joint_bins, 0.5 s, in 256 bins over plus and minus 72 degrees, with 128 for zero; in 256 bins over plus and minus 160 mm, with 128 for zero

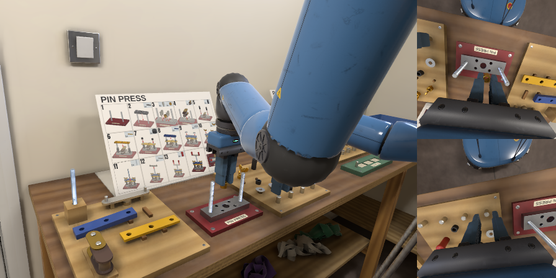R joints -10 -3 100 0 -97 10, 415 -158 860, 0 0 -100, 0 100 0, 27. L joints -28 13 88 0 -102 28, 467 11 906, 0 1 -100, 0 100 1, 16. Torso joints 782. Base. Camera 2 450 1204, 74 -60 -30, -61 -79 7

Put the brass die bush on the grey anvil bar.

128 128 128 128 128 128 74 125 128 114 128 142 131 0 128 128 128 128
